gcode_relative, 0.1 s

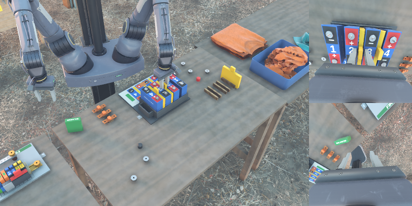R 372 -331 217, 0 0 -100, -34 -94 0, 57. L 394 250 132, 0 0 -100, 33 -94 0, 24. Base. Camera 1472 -210 1213, -65 24 -72, 35 94 0

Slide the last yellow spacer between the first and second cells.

G4 P0
